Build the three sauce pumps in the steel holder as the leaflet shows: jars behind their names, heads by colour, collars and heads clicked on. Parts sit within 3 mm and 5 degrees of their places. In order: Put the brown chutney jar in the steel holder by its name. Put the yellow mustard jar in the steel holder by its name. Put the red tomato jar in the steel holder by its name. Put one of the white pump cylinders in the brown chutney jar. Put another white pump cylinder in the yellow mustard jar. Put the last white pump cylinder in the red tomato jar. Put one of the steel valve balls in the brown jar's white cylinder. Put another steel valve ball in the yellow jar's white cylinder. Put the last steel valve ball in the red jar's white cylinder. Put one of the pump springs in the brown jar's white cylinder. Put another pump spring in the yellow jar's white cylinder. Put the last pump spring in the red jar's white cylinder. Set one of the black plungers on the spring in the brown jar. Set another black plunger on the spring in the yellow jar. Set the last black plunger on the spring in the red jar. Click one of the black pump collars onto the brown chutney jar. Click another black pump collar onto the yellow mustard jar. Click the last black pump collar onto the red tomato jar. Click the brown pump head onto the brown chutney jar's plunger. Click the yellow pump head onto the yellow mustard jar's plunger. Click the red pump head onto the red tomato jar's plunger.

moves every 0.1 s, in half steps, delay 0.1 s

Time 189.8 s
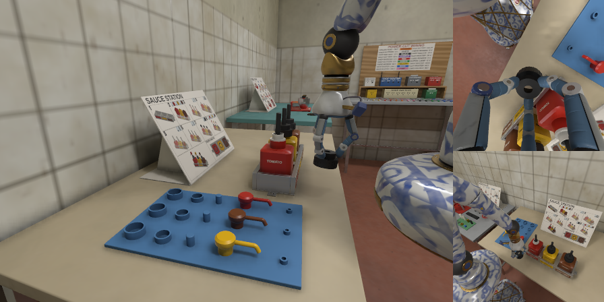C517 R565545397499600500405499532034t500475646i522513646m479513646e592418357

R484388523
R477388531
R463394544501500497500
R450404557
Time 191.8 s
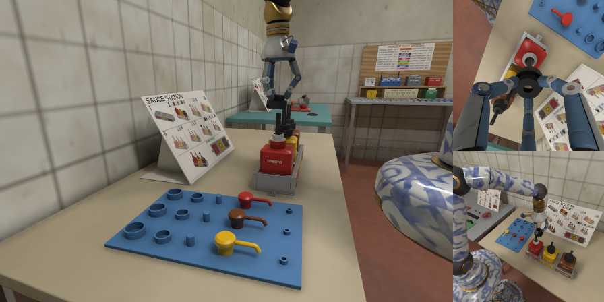C517 R538515425504600501405504532034t500474646i522512646m479512646e578424361

R501548484
R501542493t500522490i475483485m523486487e478512500
R502538499t500524488i472482482m526484484
R500538500t500523489i474482484m525484486
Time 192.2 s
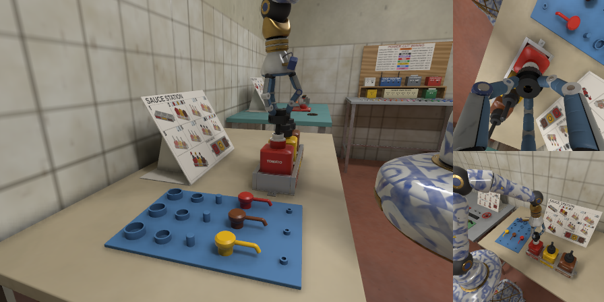C517 R538525421508600500406507532034t500474646i522512646m479512646e575426360

R500544500t500520491i477484487m521486489
R500548500
R499544498t500523489i474482484m524484485
R501536497t500526487i471481481m528483482
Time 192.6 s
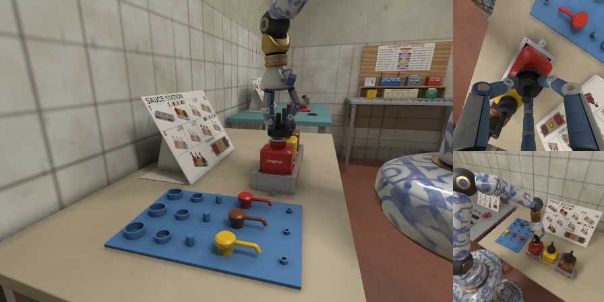C517 R538535421508600500406507532034t500474646i522512646m479512646e571428362

R502528499t500528485i468479478m531481479
R500524500t500523489i474482484m524485486
R500522500t500520491i477484487m521486489
R500522500t500521490i476483485m522485487
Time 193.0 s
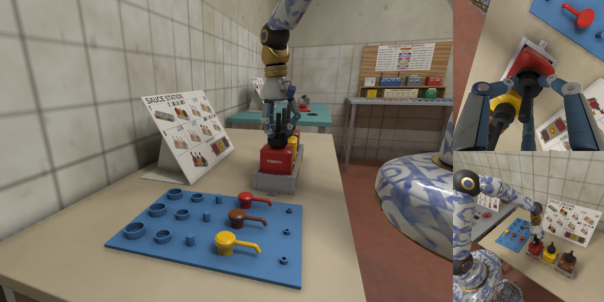C517 R539540421507600500406507532034t500474646i522512646m479512646e568430363

R501522502t500525488i473482483m526483484
R501518502t500527486i469483480m530483480
R501510502t500529486i467483480m531483479
R501502502
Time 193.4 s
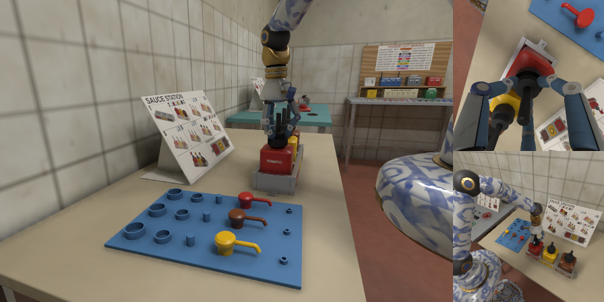C517 R538541421507600500405506532034t500473646i522511645m479511645e568431364

R501494502
R500490500
R500490500t500525488i470482481m528483482
R500492500t500526487i468481479m529482480
